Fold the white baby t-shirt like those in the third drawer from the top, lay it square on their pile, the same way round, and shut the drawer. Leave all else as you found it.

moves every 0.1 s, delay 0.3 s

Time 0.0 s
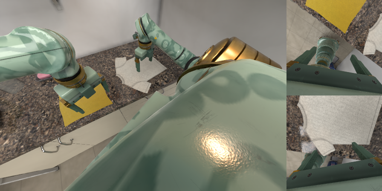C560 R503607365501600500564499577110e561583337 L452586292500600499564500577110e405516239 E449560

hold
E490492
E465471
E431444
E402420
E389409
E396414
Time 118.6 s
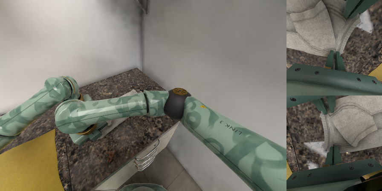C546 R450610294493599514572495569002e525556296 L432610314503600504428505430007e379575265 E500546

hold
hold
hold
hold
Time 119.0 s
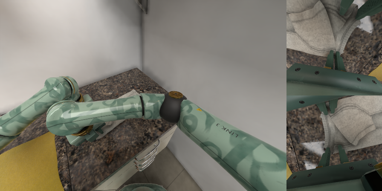C546 R449609294498599517572490568026e522557293 L432610314503600504428505430007e379575264 E500546

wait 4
R500501500
R500502500
R500503500
R500503500
R500503500
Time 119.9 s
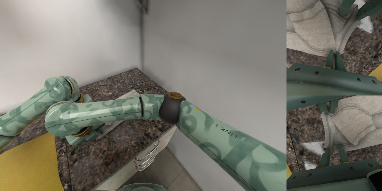C546 R450609294498599517572489568026e521558293 L432610314503600504428505430007e379575264 E500546

R500503500
R500503500
R500504500
hold
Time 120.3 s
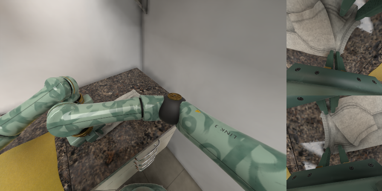C546 R449610294498598517572489568026e521559293 L432610314503600504428505430007e379575264 E500546

R500503500
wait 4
R501503501500500499493
R502502502
R502502502500500500493
R503503503
R502503502500500500495
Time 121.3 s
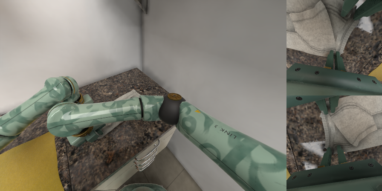C546 R450610294499599517572489568019e521559293 L432610314503600504428505430007e379575265 E500546

hold
R500503500500500500497
hold
R501503500
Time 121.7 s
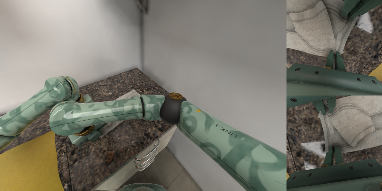C546 R450611295499599517572489568008e522559293 L432610314503600504428505430007e379575265 E500546

hold
R500503500500500500497
hold
hold
hold
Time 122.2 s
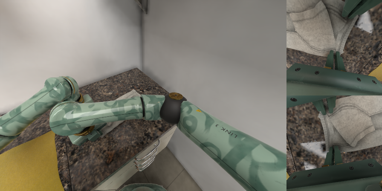C546 R450610295499598517572489568003e522559293 L432610314503600504428505430007e379575265 E500546

L500500500
hold
L500501500500500500495
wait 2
L500500500
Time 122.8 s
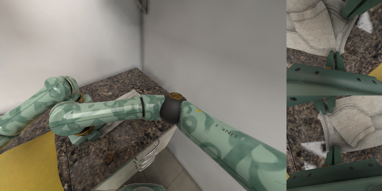C546 R450610295499598517572489568003e522559293 L432610314503600504428505430006e379575265 E500546

hold
hold
hold
L500500500500500500511
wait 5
L500501500500500500497
L500500500500500500494
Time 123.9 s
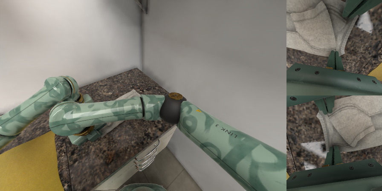C546 R450610295499598517572489568003e522559293 L432610314503600504428505430001e379575265 E500546

L500500500500500500503
hold
hold
hold
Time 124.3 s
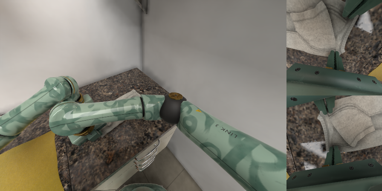C546 R450610295499598517572489568003e522559293 L432610314503600504428505430003e379575265 E500546

hold
hold
hold
L500501500
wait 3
L500501501500501500494
L500501501500501500494
L500502500
L500502500500500500495
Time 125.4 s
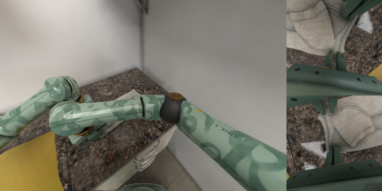C546 R450610295499598517572489568003e522559293 L432610314503600504428505430012e379575265 E500546

L500502500
hold
hold
hold
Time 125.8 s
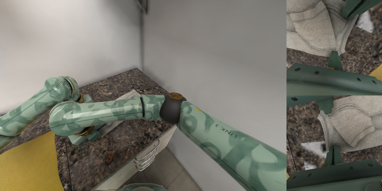C546 R450610295499598517572489568003e522559293 L432610315503600504428505431000e379576265 E500546

hold
L500503500
hold
hold
L500502500
hold
hold
L500497500
L500494500
L500495500
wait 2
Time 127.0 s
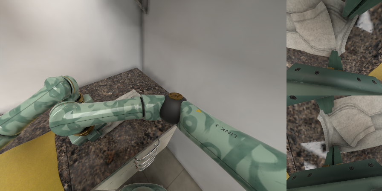C546 R450610295499598517572489568003e522559293 L432609315503600504428505431000e379575265 E500546

hold
L497497499499500497528
L496495498498500494500
L495497497498500493500
L496501497499500494500
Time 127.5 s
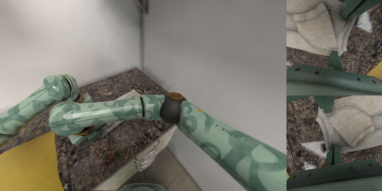C546 R450610295499598517572489568003e522559293 L432608315503600504428505431000e379574265 E500546

L497502498499500496500
hold
hold
hold
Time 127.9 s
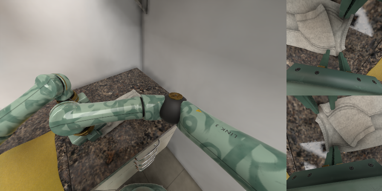C546 R450610295499598517572489568003e522559293 L430607314512599502428510431028e377574261 E500546

L501502500
L502503500
L502503499
hold
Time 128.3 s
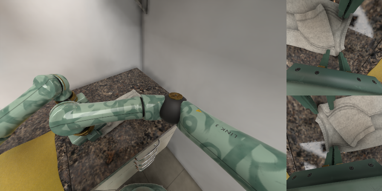C546 R450610295499598517572489568003e522559293 L430608313514599501428511431028e376574261 E500546

L500500500
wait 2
L500501500
L500503500
L500503500
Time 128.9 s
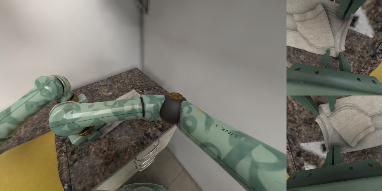C546 R450610295499598517572489568003e522559293 L430609313514599501428510431028e377575261 E500546

L500503500
L500503500
L500504500
L500504500
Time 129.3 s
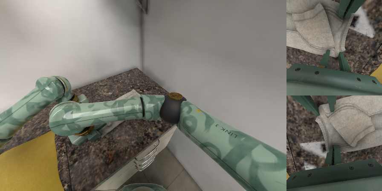C546 R450610295499598517572489568003e522559293 L430610313514599501429511431028e377575260 E500546

hold
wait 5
L500503500500500500493
L501503501
L503503502500500500493
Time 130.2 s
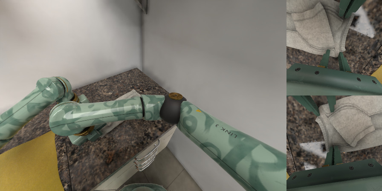C546 R450610295499598518572489568003e522559293 L430610314514599501429511431028e377576260 E500546

L503503503
L502503502500501500493
hold
L501504500499500500497
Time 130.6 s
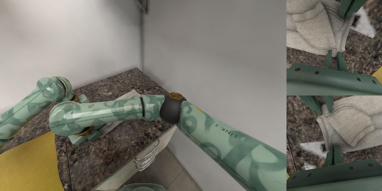C546 R450610295499598518572489568003e522559293 L431610314514599502429511431016e377576261 E500546

hold
L501503500500500500497
hold
hold
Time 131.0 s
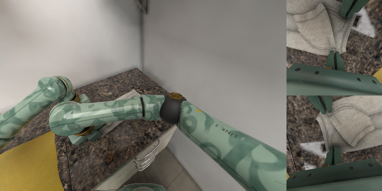C546 R450610295499598518572489568003e522559293 L431610315514599502428511431005e378576261 E500546

hold
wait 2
R501495501499500499500 L501497501
R503488502498500499500 L502490502499501500500
R504483503 L503484503
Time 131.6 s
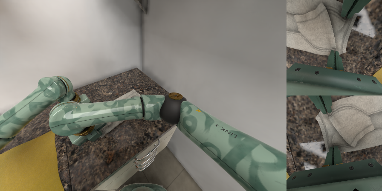C546 R450610295499598518572489568003e522559293 L431610315514599502429511431002e378576261 E500546

R505481503 L505481504500500501500
R507481505499500501500 L507480506
R508481507 L508481508
R510482510 L510482509
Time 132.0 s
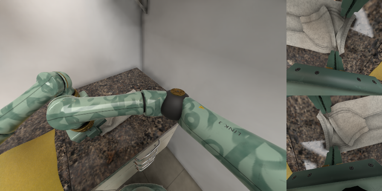C546 R452605296499599516572489568003e523556294 L432605315513599501428510431002e378573263 E500546

R511483510500499501500 L511483509
R508490506 L507489506
hold
hold
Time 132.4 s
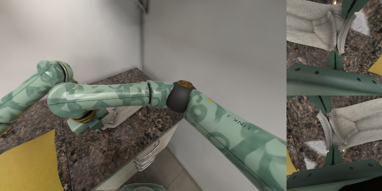C546 R455597299498599515572491568003e526550297 L436598319512599501428510431002e379568270 E500546

hold
L501499500500500501500
L501499500
R503495502 L504495503
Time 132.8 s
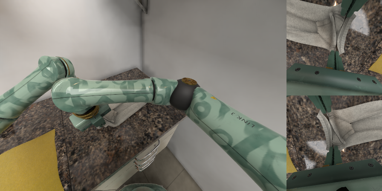C546 R457596300497599515572492569003e529549298 L437596320513599501428510431002e381567273 E500546

R509487508499501501500 L509487508501500501500
R515483514 L515482514
R519484517499500502500e520496508 L519483517500500501500
R519486518499500502500e521499507 L520486518500500501500
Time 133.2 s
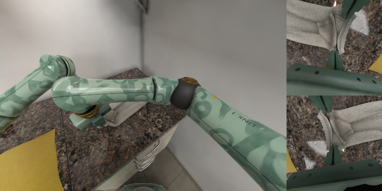C546 R457594301497599515572492569003e529549299 L438594321512599501428509431002e381566274 E500546

R520489519499500502500e522499507 L520488519500500501500
R521491519498500502500e522500506 L521490520501500502500e520487521
R522493520e523503505 L522493520
R522495522499500502500 L522495521501500501500
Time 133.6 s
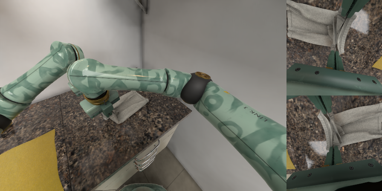C546 R465588308494599513573495569003e537547302 L446588328510600501428508431002e388561283 E500546

R522498522499500502500 L522498521500500501500
R522501521499500502500 L522500521
R522503521499500502500 L522502520501500502500
R522505521499500502500 L522505520
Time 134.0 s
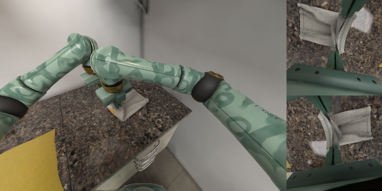C546 R474585317491599511573499569003e547547304 L455585337507600501428506431002e397557292 E500546

R521507520499500502500 L522507520500500501500
R517507515499500502500 L517507515500500501500
R508503507 L508503507
hold
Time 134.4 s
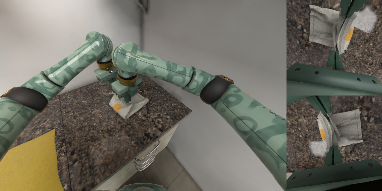C546 R483587326488599509572502569003e556551304 L464587346505600501427505431002e409556298 E500546

R499499499
hold
hold
hold
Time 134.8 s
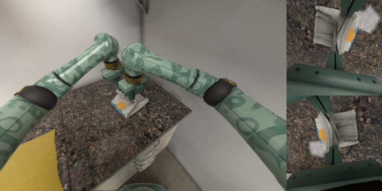C546 R487588329486599509572504569003e560553304 L467588349504600501427504431002e416557301 E500546

R500499498 L500499499
hold
hold
hold
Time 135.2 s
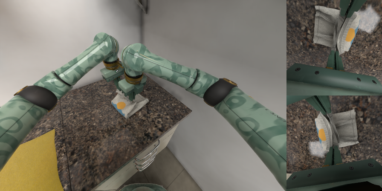C546 R487588329486599509572504569003e560553304 L467588349504600501427504431002e416557301 E500546

R506504506500500501500 L506504505500499500500
R512509512500500502500e509514497 L512509511
R516512516499500502500e510517496 L516512515500499501500
R516513515499500502500 L515512514
R513513512 L513512512501500501500
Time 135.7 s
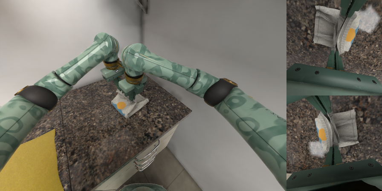C546 R488589330486599509572504569003e561554304 L468589350505600501428504431002e417557301 E500546

R512513511500500501500 L512513511
R511513510 L511514510501500501500
R509513509499500501500 L509514509
R508513507 L508513507
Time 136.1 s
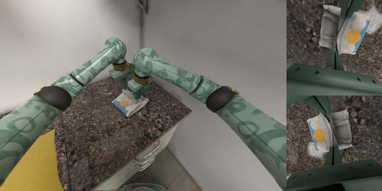C546 R494594336483598508572507569003e565560302 L474594356503600501428503430002e427559302 E500546

R507512506500500501500 L507512506500500501500
R506511505 L506510505
R505509504 L505508504
L502505501
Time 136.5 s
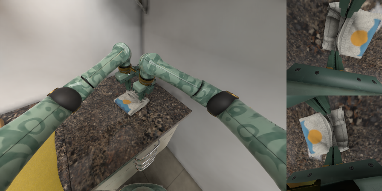C546 R498600340482598507572508569003e567564301 L479600360503600501428503430002e434561303 E500546

R500501500 L500502500501500500500
hold
hold
R501500500500500501513 L501499500500501500514
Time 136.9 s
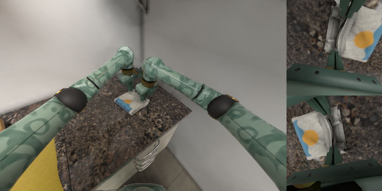C546 R500604342482598507572509569003e568567300 L481604361502600501428502430002e438562303 E500546

R502500501 L502500502500501499500
R503500502500500500500 L503500503
R504500503500500499500 L503499503501500499500
R505499504501500498500 L505499503502500499500
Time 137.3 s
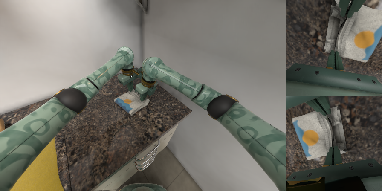C546 R500604342481598507572509569003e568567300 L481604362502600502428502431004e438562303 E500546

R506499505502500498500 L506499504502500498500
R506499506503500498500 L507499506502500497500
R507499506503500497500 L507498507503500497500
R507498506503500496500 L507497507504500497500
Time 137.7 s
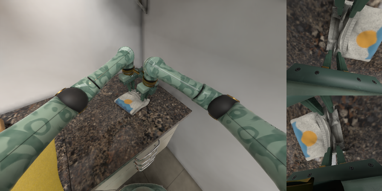C546 R502604343482598507572508569016e569567300 L482604363503600503428504431016e440561303 E500546

R508496507503501496500 L507496507504500497500
R507493506504501496500 L507493506504500496500
R506489506504500496500 L506490505504500496500
R504485504504500497500 L504485503503500496500
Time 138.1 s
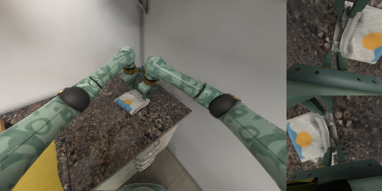C546 R504604346486598511572502569016e569566300 L485604366507599507428510431016e441561303 E500546

R502481501503500497500 L502481501503500497500
R499478497 L499478498
R495478494 L495478495
R496486495 L496485495
